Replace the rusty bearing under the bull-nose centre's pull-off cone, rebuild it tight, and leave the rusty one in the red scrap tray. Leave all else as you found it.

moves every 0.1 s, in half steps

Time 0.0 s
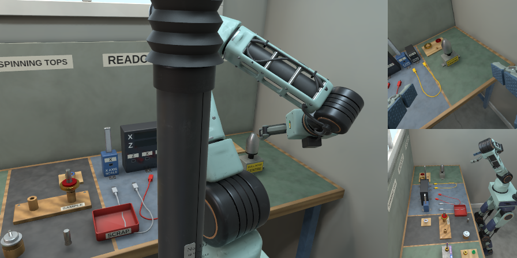C522 R571583446499554584600497503138e495511412

hold
R498502502
R492506509497496504500
R482514521494492509500e505488485
R469522535491488515500e507480473
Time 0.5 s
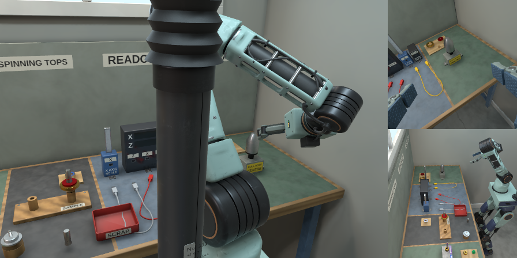C522 R569585448495556583600500506138e495510411

R450528548486484518500e508480467
R433530561484478521500e509474463
R416528569484474521500e514470456
R394520576484470519500e518468448
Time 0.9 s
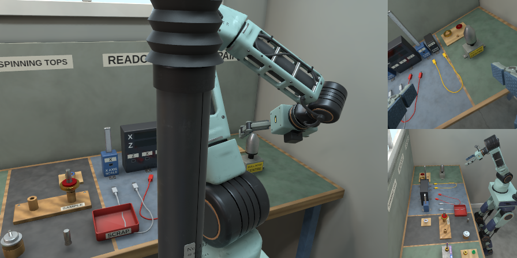C522 R555591461473562574596517521138e498504403

R375510580484466517500e521468445
R356496581487466514500e525470444
R343480576492466511500e527472442
R335462566499466508500e531474443
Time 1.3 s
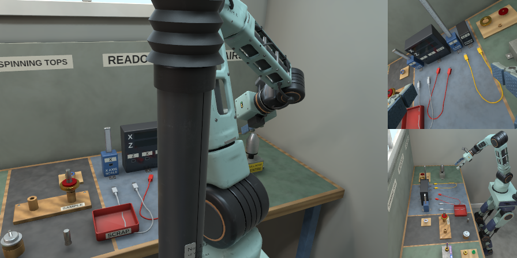C522 R525591477449565557586530542138e503498391

R333444556503468507500e535476446
R337432542507472505500e536480450
R350426526509478506500e533484455
R371428514509482508500e531488463
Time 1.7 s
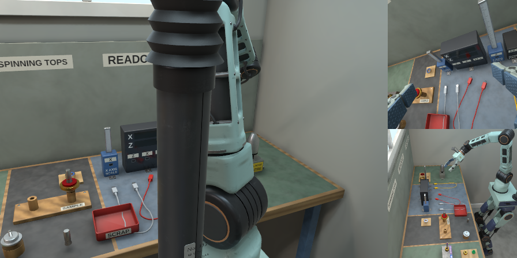C522 R490577487436561547573531560138e510494381

R399436505509486506500
R429452501509490506500
R460472498
R488490500502498502500
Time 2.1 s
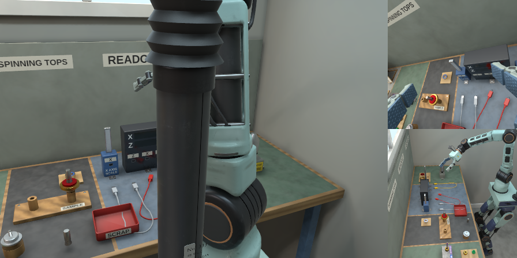C522 R474567487431557545568530567138e514493376

R498498500
hold
hold
hold
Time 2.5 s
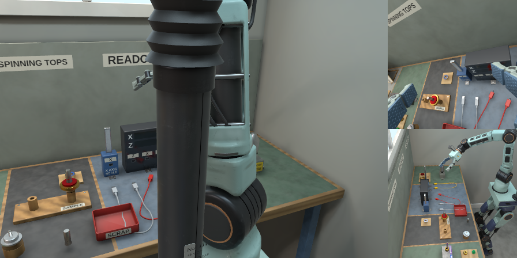C522 R473567487430556544567531568138e514493376

R499502504
R492502511505500497500
R482504519507498493500
R473504525510498490500e488502512
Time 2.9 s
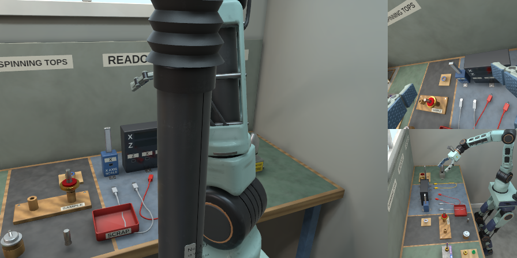C522 R471567490431557545567526569138e511493377

R465508536512498488500e485504515
R455510542517498487500e478508520
R444514548519498485500e471510525
R435518553519498483500e466512528
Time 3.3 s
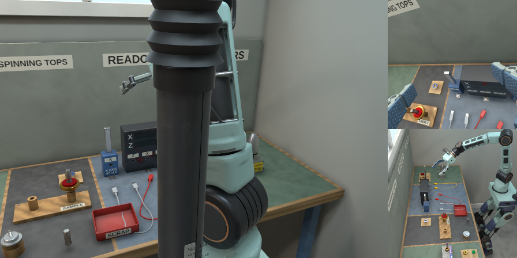C522 R460570500437558551568510573138e506495382

R427524553522498482500e463516532
R419530554522498482500e463520536
R411536552522498482500e462522542
R405542549521498484500e463526546
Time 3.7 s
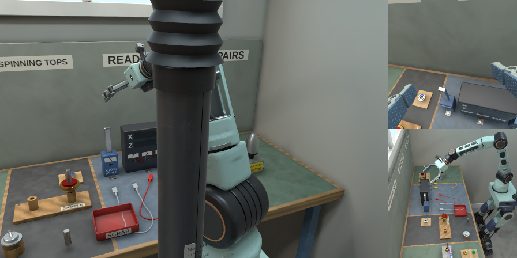C522 R442577511444558559566489574138e498499391

R400550542519500485500e464530550
R402558534515502485500e466534551
R401564526513502486500e469538555
R405566519508504489500e473542556
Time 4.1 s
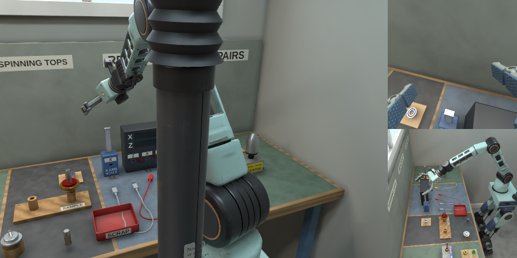C522 R421591518450557565565474572138e490507402

R413570510504506491500e477544557
R420570501500506490500e481548557
R430572493494508491500e485550556
R439568486489510492500e490550555
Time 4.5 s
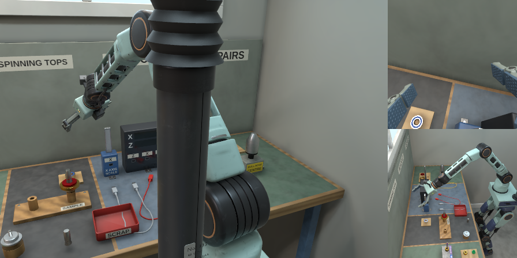C522 R404606517459562566567471569138e486517415

R451566478485510493500e494550552
R462562472483508495500e499548549
R469558468479508494500e504548545
R476550465477508494500e508548544
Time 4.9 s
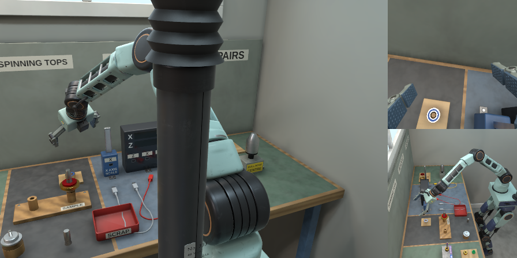C522 R396619511467573559570477568138e486528425

R483542462474508495500e511546541
R489534461472506497500e514542535
R493526462472504497500e514538531
R495520464474502497500e513534527
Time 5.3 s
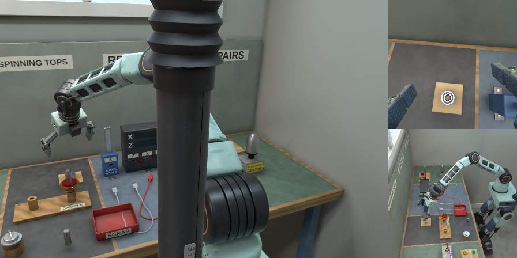C522 R394626503472585545572488568138e488537433

R498514469478500500500e514530525
R499510473480500500500e514528521
R500506478482500501500e511522516
R499504482486500499500e508518512
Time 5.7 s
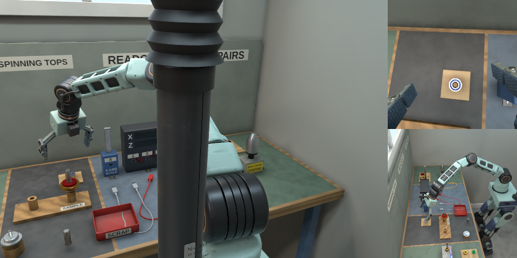C522 R394628497472590532572498569138e490543438

R500502488492500500500
R501500492496500501500
hold
R500500500498500500500
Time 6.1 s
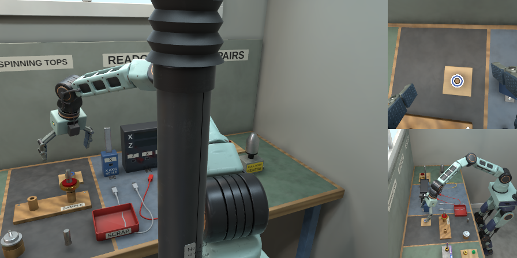C522 R394628496472591530572500569138e491544439

hold
hold
R502518498502492500460
R507540497502482500460
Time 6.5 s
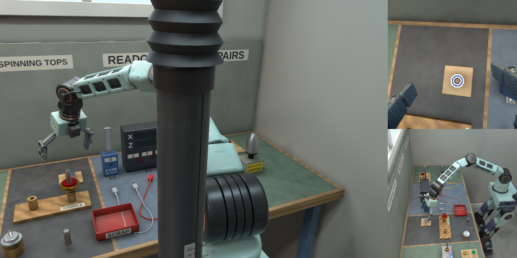C522 R394631496471591529569500572134e492545439

R511564496500474500460
R509570494500472500460
R505562495500482500460
R500544498500494500460
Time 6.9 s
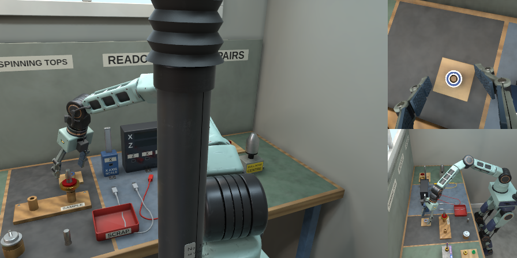C522 R396644495467591524557500582080e495552443

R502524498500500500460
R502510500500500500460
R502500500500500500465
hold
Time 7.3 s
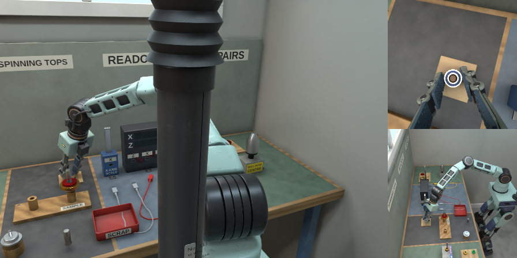C522 R396646495467591523557500582034e495553444

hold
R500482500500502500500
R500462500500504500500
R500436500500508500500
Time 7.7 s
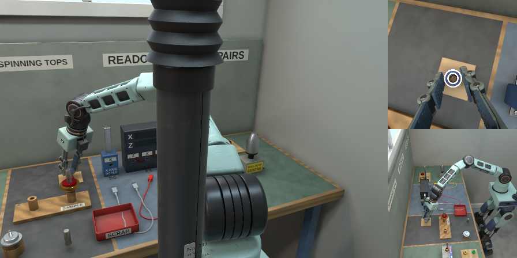C522 R396641495467591524559500581034e495551443

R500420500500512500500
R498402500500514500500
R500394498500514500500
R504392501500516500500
